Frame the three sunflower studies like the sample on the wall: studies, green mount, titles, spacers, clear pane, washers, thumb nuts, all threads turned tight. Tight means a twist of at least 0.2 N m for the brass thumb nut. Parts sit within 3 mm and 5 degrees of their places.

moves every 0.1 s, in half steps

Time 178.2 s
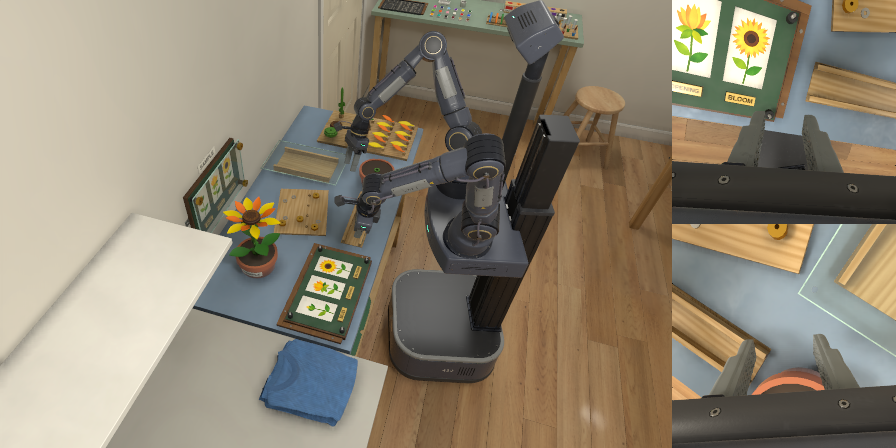C545 R523802625478594474472520594053e594699663 L525785525486596525515478596035e595684491

R471498605490544513500 L450520597513502508500
R470498609490546513500 L449520600511502507500
R470498609490546513500 L449520599511502507500
R470502611492546513500 L449522599513502506500
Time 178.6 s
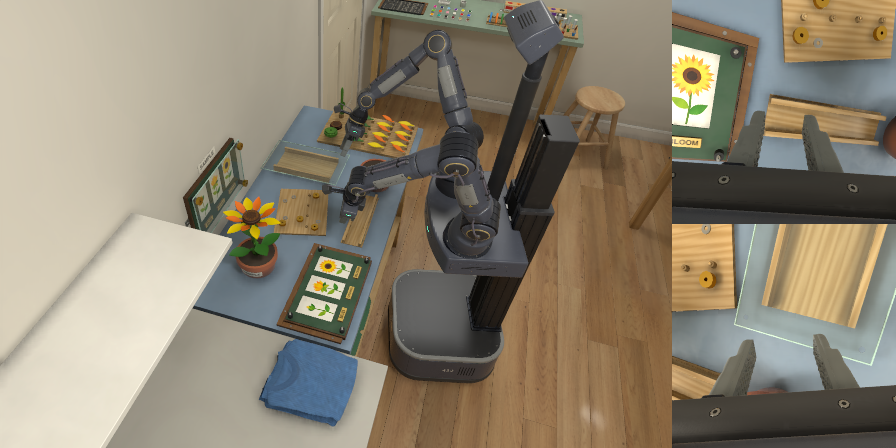C545 R516802648461589477502526597053e600700668 L514789546482593533518470594035e581688498

R473510605494544513500 L450522595513502506500
R477532590497540512500 L450522595511502507500
R483552572497532510500 L450520597511502507500
R488558545497520506500 L449520599513502506500
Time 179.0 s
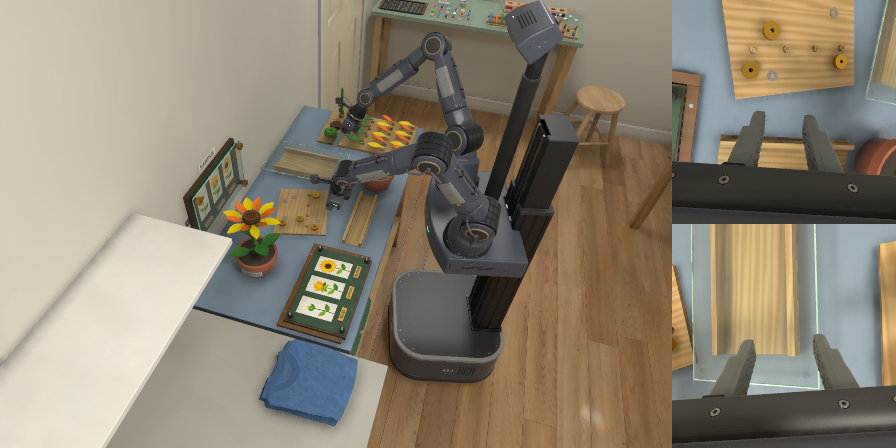C545 R511808667449585486526531591053e599706674 L503794566479589541521463591035e568695507

R496548520500508504500 L450520595513500506500
R500526502502502502500 L450520595511500505500
R504508497 L450520595511500505500
L450520595513500506500
